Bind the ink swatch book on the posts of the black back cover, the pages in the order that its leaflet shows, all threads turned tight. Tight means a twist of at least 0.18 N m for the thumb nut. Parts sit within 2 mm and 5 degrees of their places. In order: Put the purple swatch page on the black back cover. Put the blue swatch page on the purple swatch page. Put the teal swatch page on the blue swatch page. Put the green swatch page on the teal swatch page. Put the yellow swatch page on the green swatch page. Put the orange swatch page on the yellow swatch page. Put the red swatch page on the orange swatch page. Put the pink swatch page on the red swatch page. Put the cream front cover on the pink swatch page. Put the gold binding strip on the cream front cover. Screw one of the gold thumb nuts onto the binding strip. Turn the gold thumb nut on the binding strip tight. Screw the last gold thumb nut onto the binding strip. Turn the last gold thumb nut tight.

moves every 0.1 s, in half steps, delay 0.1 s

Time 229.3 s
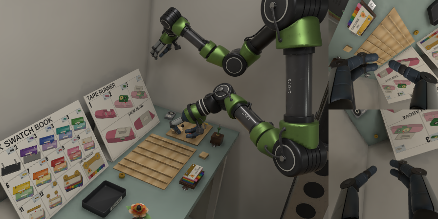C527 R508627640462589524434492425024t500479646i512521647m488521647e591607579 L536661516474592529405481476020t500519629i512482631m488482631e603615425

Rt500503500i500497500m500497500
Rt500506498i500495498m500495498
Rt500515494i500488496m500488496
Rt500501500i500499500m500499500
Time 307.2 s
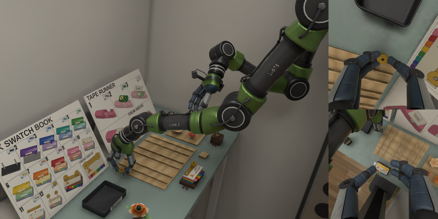C527 R545635524459590487489509599031t500476645i512524647m488523647e647619558 L481702509500600500402500521015t500517645i512485646m488486646e571612475

R456382488490520499500 L542480518511416508500t500491497i500509497m500508497
R448384481489522497500 L548486524514396508500i500508497
R443388477487524498500 L551488526517384509500
R443398477487526498500 L555488529521378509500
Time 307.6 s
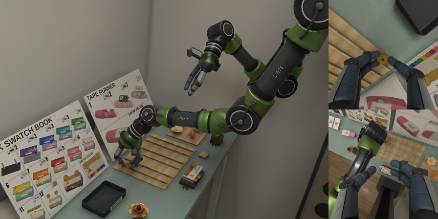C527 R537616522459590487501514599031t500476645i512524647m488523647e633617556 L487698512495600505404496473015t500518645i512485646m488486646e579615475

R449418478487524498500 L557488528524376507500m500507497
R462440485490518499500 L559488527527376503500t500491497
R475460489493512499500 L559488527530376500500
R488478495496508500500 L560490529533378498500
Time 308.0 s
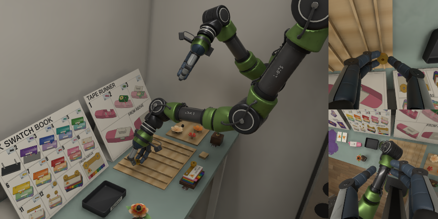C527 R529603518459590487514520597031t500476645i512524647m488523647e620612554 L496697517484598512445501417015t500518645i512485646m488486646e582615477

L560490530536380494500
L561490528539380492500
L561490528542382488500t500490496i500509496m500508497
L560490530545382486500
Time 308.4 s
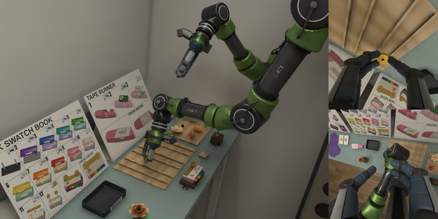C527 R528601518459590486516522596031t500476645i512524647m488523647e618611553 L505695521475595518511521403015t500518645i512485646m488486646e584615478

L560492533547384481500m500509497
L558492539549384477500t500488496i500510497m500510497
R503500501 L558494543548386471500t500487495i500512496m500511496
L555494549548386466500
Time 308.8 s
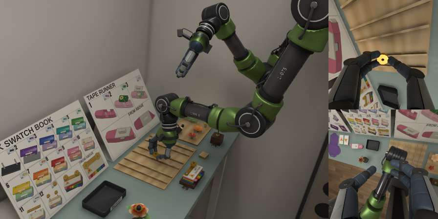C527 R528601518459590486516522596031t500476645i512524647m488523647e618611553 L515694527469592523569539439015t500518645i512485646m488486646e587617475

L551494554547388465500
L547492559547388462500t500488496i500510496m500510496
L543488561546392463500t500489496
L537486557541402463500
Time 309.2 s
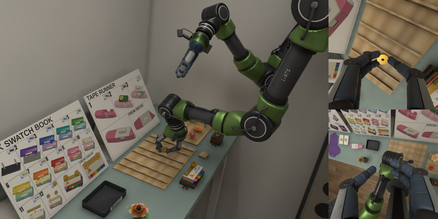C527 R528601518459590486516522596031t500476645i512524647m488523647e618611553 L522693535469592526594533495015t500518645i512485646m488486646e591618471

L529486552535418469500m500509497
L522488540526438476500
L514490529519458485500
hold
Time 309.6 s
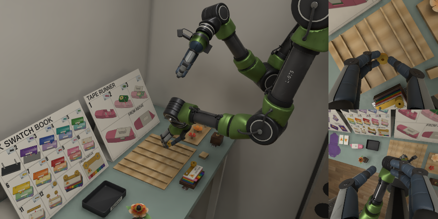C527 R528601518459590486516522596031t500476645i512524647m488523647e618611553 L527691544472591529586511549015t500518645i512485646m488486646e595619469

hold
hold
hold
Lt500490497 B499502500
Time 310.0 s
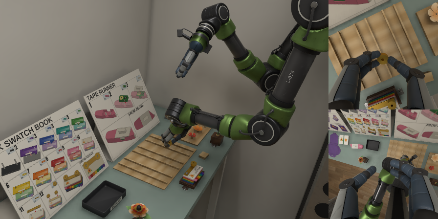C527 R528601518459590486516522596031t500476645i512524647m488523647e618611553 L528691545472591531583507555015t500518645i512485646m488486646e596619468

B496510500
B491524500
L502498495i500509497m500508497 B485538500
B481548500
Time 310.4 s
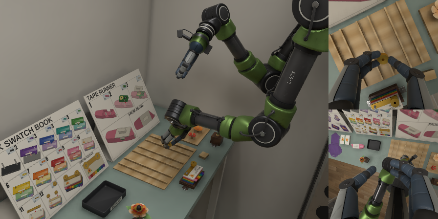C527 R527601514458590486516523596031t500476645i512524647m488523647e617611549 L527691540472591530583508555015t500518645i512486646m488486646e596619463

Lt500491497i500508497m500507497 B478554501
B478556501
B479553500
B482545500
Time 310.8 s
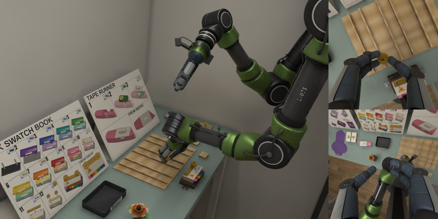C527 R525601489459590487516522596031t500476645i512524647m488523647e615611526 L525691517472591531583507555015t500518645i512486646m488486646e594619441

B487534500
B492521500
hold
hold
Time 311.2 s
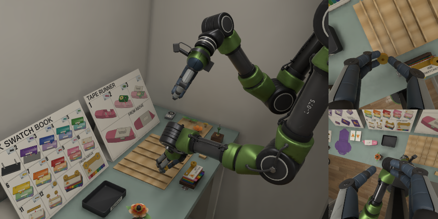C527 R523601473459590487516522596031t500476645i512524647m488523647e614611510 L523691501472591531583507555015t500518645i512486646m488486646e592619425

hold
hold
hold
hold
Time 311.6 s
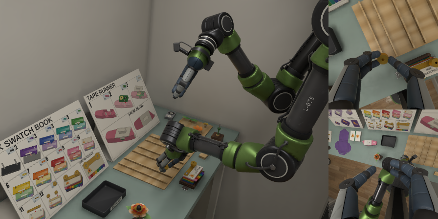C527 R524601476459590486516522596031t500476645i512524647m488523647e614611510 L523691503472591531583507555015t500518645i512486646m488486646e592619425

hold
hold
hold
hold
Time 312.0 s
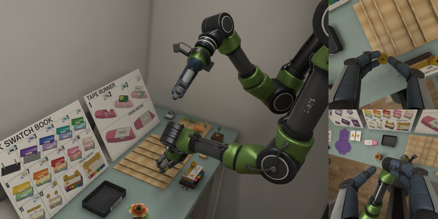C527 R523601474459590487516522596031t500476645i512524647m488523647e613611510 L523691501472591531583507555015t500518645i512486646m488486646e592619425

hold
hold
L510496501503490496500
L518492504509478491500
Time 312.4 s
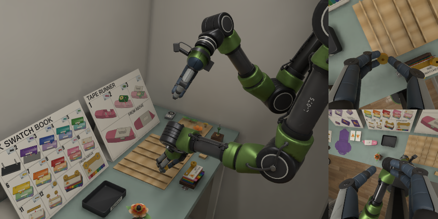C527 R523601475459590486516522596031t500476645i512524647m488523647e613611510 L523691502472591531583507555015t500518645i512486646m488486646e592619425

L535488510515456482500
L552486515522438474500
L565486519527420467500
L571488520529408461500
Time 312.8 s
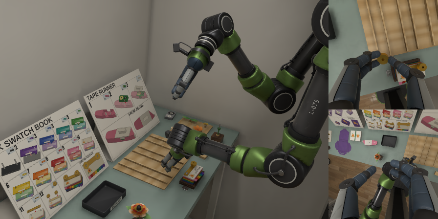C527 R523601474459590486516522596031t500476645i512524647m488523647e614611510 L529689504474591532566493575015t500518645i512486646m488486646e597619421

L571492520522402458500
L568494519512404456500
L562494521496418456500
L553492521481432458500
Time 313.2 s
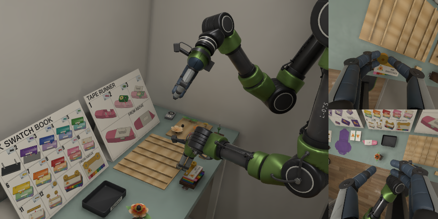C527 R524601474459590486516522596031t500476645i512524647m488523647e613611510 L540688507479594528514475596015t500518645i512486646m488486646e606619413

L542490522471446461500
L533490518465454467500
L526502513470466475500
L518516508477478483500
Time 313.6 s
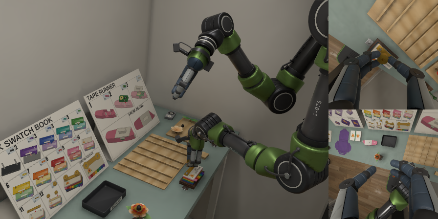C527 R523601475459590486516522596031t500476645i512524647m488523647e613611510 L547687510494599508479491597015t500518645i512486646m488486646e602619416

L513526502488488491500
L507524501
L503518498
L502512499
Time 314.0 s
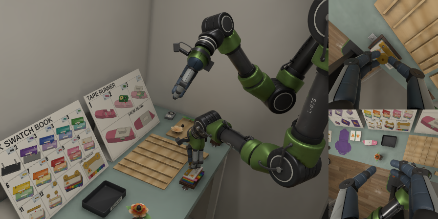C527 R523601475459590486516522596031t500476645i512524647m488523647e613611510 L549691510500600501472499596015t500518645i512486646m488486646e599619421

hold
hold
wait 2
L499500498497500499500
L494500497
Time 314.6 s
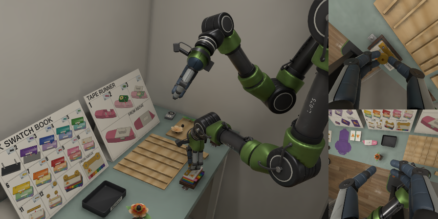C527 R523601475459590486516522596031t500476645i512524647m488523647e613611510 L549692510500600501472499596015t500518645i512486646m488486646e599619421

L491502496
L489504497
L491506496
L492508498
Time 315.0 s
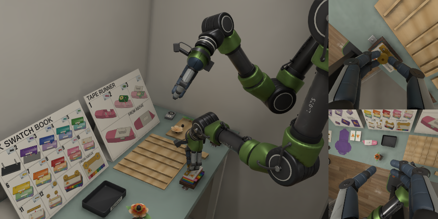C527 R523601475459590486516522596031t500476645i512524647m488523647e613611510 L547693510500600500472500596015t500518645i512486646m488486646e599619422

L492508498
L492510498
L494508497
L496506497
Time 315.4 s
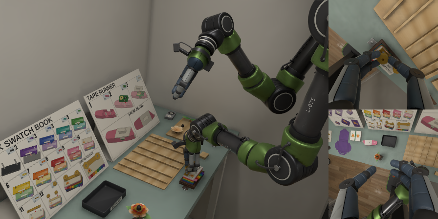C527 R523601475459590486516522596031t500476645i512524647m488523647e613611510 L546694509500600500472500596015t500518645i512486646m488486646e598619423

L500504500
hold
L503506501
L502506499t500490497i500509496m500507498
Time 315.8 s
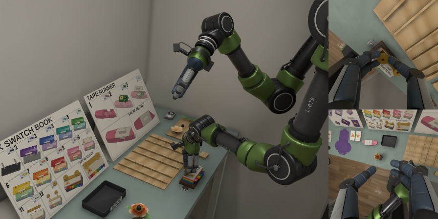C527 R523601475459590486516522596031t500476645i512524647m488523647e613611510 L545696509500600500472500596015t500518645i512486646m488486646e598619423

L502508499
L502506499
L502506499
L502504499
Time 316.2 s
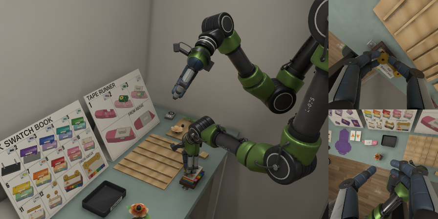C527 R523601475459590486516522596031t500476645i512524647m488523647e613611510 L545697509500600500472500596015t500518645i512486646m488486646e597619423

hold
hold
L502500499500526500500t500492497i500508497m500506498
L502500499500554500500
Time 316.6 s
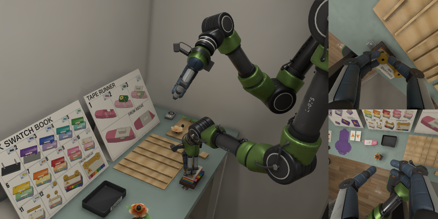C527 R524601475459590486516522596031t500476645i512524647m488523647e613611510 L545698509500600500472500596015t500518645i512486646m488486646e597619423

L502500499500586500500
L502500499500606500500t500491497
L502500499502618499500t500490497i500509497m500507498
L502500499502624499500t500489496m500508497
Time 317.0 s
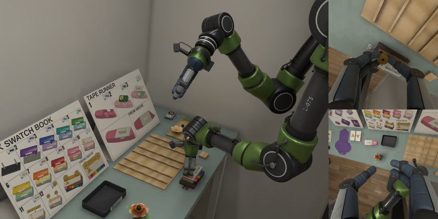C527 R523601475459590486516522596031t500476645i512524647m488523647e613611510 L545698509500600499511501599015t500518645i512486646m488486646e595619426

L502500499501626497500
L502500499499626498500
L500500500499624498500m500507498
L500500500499624498500
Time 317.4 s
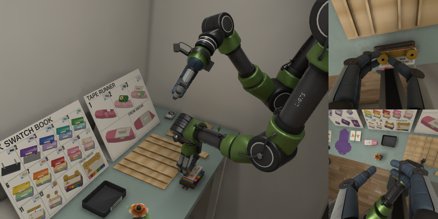C527 R523601474459590486516522596031t500476645i512524647m488523647e613611510 L545698509500600500573500568015t500518645i512486646m488486646e587617434

L500500500499624498500
L502500499499626498500
L502500499497626499500
L502500499498626501500
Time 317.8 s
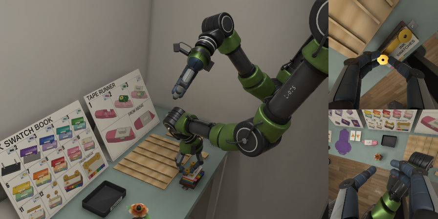C527 R523601474459590486516522596031t500476645i512524647m488523647e613611510 L545698509500600501600500504015t500518645i512486646m488486646e579613445

L500500500498624501500
L500500500498624501500
L501500502498626501500
L501500502498626501500
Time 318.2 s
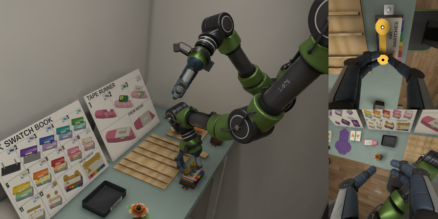C527 R523601475459590486516522596031t500476645i512524647m488523647e614611510 L545698508500600501578500437015t500518645i512486646m488486646e577609453

L503500501498626501500
L501500502498626501500
L503500501499626503500
L500500500499626503500
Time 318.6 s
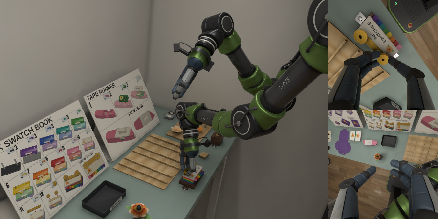C527 R523601475459590486516522596031t500476645i512524647m488523647e614611510 L545698509501600501518500402015t500518645i512486646m488486646e580609456

L500500500500626504500
L500500500500626504500
L503500501500626504500
L503500501501626502500
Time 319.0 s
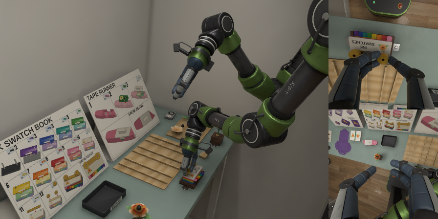C527 R524601475459590486516522596031t500476645i512524647m488523647e614611510 L545698509501600500449501414015t500518645i512486646m488486646e587613450

L503500501501626502500
L503500501501626502500
L503500501502626503500
L503500501502626503500
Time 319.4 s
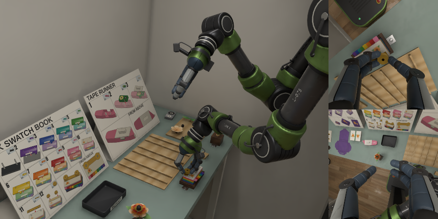C527 R523601475459590486516522596031t500476645i512524647m488523647e613611510 L545698509502600499405502469015t500518645i512486646m488486646e593617438

L502500499504626503500
L502500499504622503500
L502500499504610503500
L500500500504592503500t500492498i500506498m500505498
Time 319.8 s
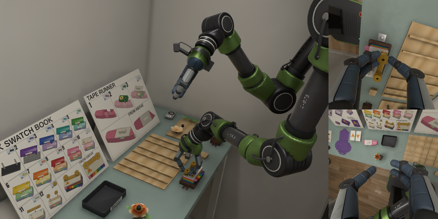C527 R523601475459590486516522596031t500476645i512524647m488523647e613611510 L545698509501600499408502539015t500518645i512486646m488486646e597619428

L500500500504562503500t500497499i500502499m500502499
L500500500503534501500t500501500i500499500m500499500
Lt500502500i500498500m500498500
L500498500500500500500t500503500i500497500m500497500
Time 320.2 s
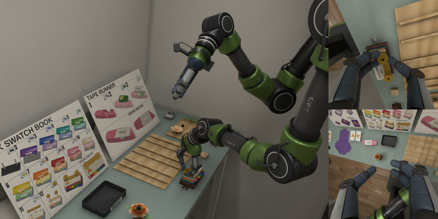C527 R524601475459590486516522596031t500476645i512524647m488523647e613611510 L545698509500600499432501574017t500519645i512485646m488485646e598619424

L502500499500470500500t500504500i500496500m500496500
L503498501500436500500t500505500i500494500m500492500
L503498501500402500500t500502500m500492500
L501498502501380502500t500501500m500496500
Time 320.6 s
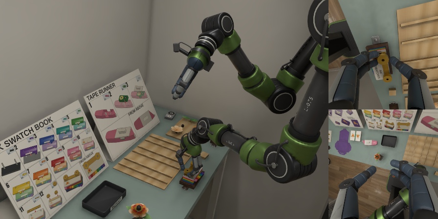C527 R523601475459590486516522596031t500476645i512524647m488523647e613611510 L545698509501600499424501565026t500523645i512480646m488480647e598619424

L499498503499366503500
L499498503499356503500
L499496503499352503500
L498498501498350501500
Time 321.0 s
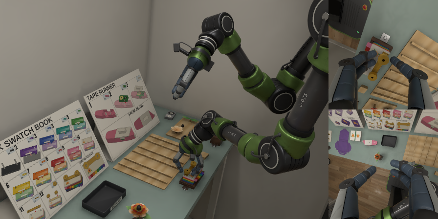C527 R524601474459590486516522596031t500476645i512524647m488523647e613611510 L545698509501600500400501509031t500524645i512477646m488476647e595618433

L500498500498350501500
L502498499497350499500
L503496496497350499500
L503496496498350497500
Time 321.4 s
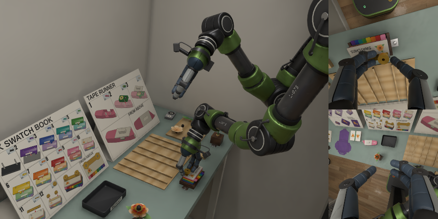C527 R523601475459590486516522596031t500476645i512524647m488523647e613611510 L545698509500600501428501430031t500524645i512477646m488476647e589614447

L503496496498350497500
L502498499498350497500
L502498499498350497500
L503498498499350498500
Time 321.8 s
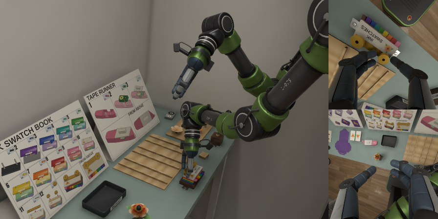C527 R523601475459590486516522596031t500476645i512524647m488523647e614611510 L545698509499600501517501401031t500524645i512477646m488476647e581609456

L503498498501350497500
L503496498501350497500
L503498498501350497500
L503498498502350499500
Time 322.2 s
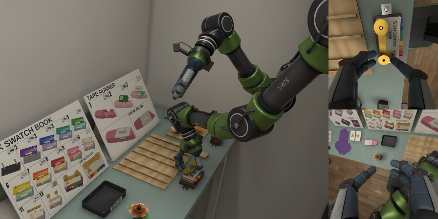C527 R523601475459590486516522596031t500476645i512524647m488523647e614611510 L545698509499600500585501448031t500524645i512477646m488476647e577609453

L504498500502350499500
L504498500502350499500
L503498501502350499500
L503498501503350501500
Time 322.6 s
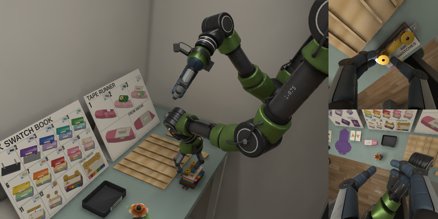C527 R523601475459590486516522596031t500476645i512524647m488523647e614611510 L545698509500600498595501531031t500524645i512477646m488476647e581614441

L503498501504350503500
L503498501504350503500
L501498502504364503500
L501496502504382503500
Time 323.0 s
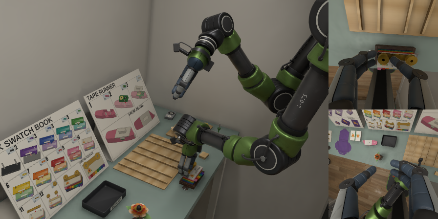C527 R523601475459590486516522596031t500476645i512524647m488523647e614611510 L545698508501600498539502592031t500524645i512477646m488476647e591618430

L500496504504420503500
L502498503504456503500
hold
hold
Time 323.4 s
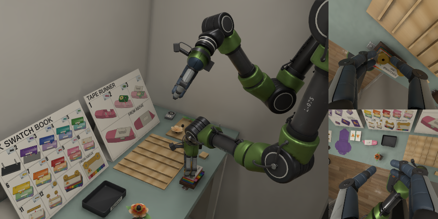C527 R524601474459590486516522596031t500476645i512524647m488523647e613611510 L545698509501600499488501599031t500524645i512477646m488476647e596619424

hold
L502498499
Lt500494500i500506500m500507500
L500498500t500489500i500511500m500512500
L500500500500502500500t500489500i500511500m500511500
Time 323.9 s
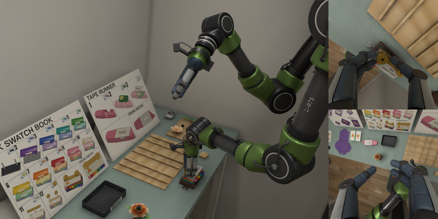C527 R523601475459590486516522596031t500476645i512524647m488523647e613611510 L545698509500600500484500599028t500523645i512478646m488478647e597619424

Lt500497499i500502500m500502499
Lt500494497i500503498m500504498
Lt500489494i500508496m500508496
L502498499498510501500t500488494
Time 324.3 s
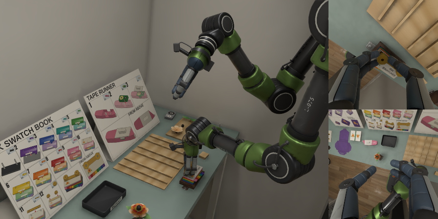C527 R524601475459590486516522596031t500476645i512524647m488523647e613611510 L545698509501600500485500599016t500517645i512484647m488484647e597619424

L502498499499532503500t500488495i500510496m500510496
L502498499499560503500i500510497
L502498499500588500500
L502498499500606500500m500509497
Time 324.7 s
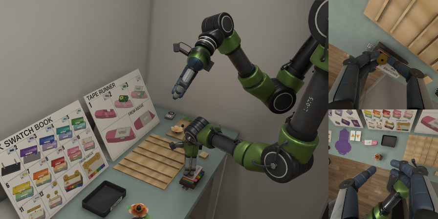C527 R523601475459590486516522596031t500476645i512524647m488523647e613611510 L545698509500600499499501600014t500516644i512485646m488485646e596619425

L502498499500618500500
L503500501502622499500
L502498499499624498500
L502498499499622498500
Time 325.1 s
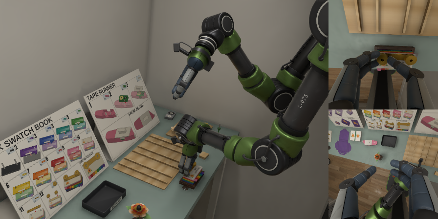C527 R524601475459590486516522596031t500476645i512524647m488523647e613611510 L545698509499600499551501586014t500516644i512485646m488485646e590618432

L502498499499622498500
L502498499499622498500
L502498499497624499500
L502500499497624499500
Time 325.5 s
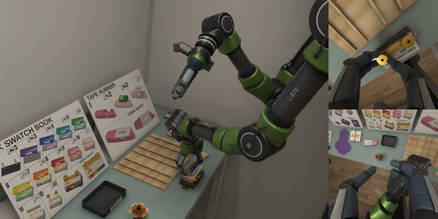C527 R523601475459590486516522596031t500476645i512524647m488523647e613611510 L545698509499600501597501524014t500516644i512485646m488485646e582614441

L501500497497622499500
L502500499497622499500
L502500499497622499500
L502498499497624499500
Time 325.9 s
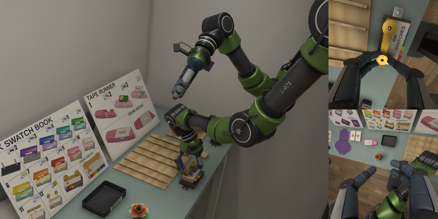C527 R523601474459590486516522596031t500476645i512524647m488523647e614611510 L545698509499600501590501456014t500516644i512485646m488485646e577610451

L502498499498624501500
L502500499498624501500
L502500499497622502500
L502500499497622502500
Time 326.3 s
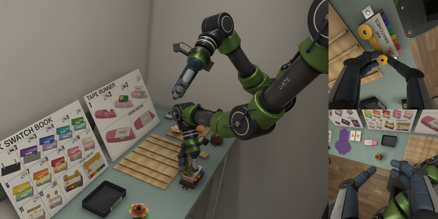C527 R523601475459590486516522596031t500476645i512524647m488523647e614611510 L545698508500600501540501408014t500516644i512485646m488485646e579609455

L500500500497624504500
L501498502499624503500
L501500502499624503500
L501500502499624503500
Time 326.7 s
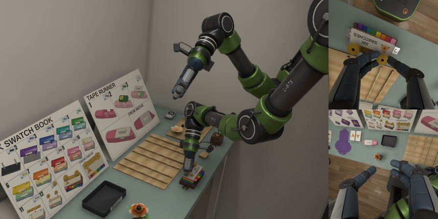C527 R524601475459590486516522596031t500476645i512524647m488523647e614611510 L545698508500600500472500404014t500516644i512485646m488485646e585611453

L501500502499624503500
L501498502501624502500
L501500502501622502500
L503500501501622502500
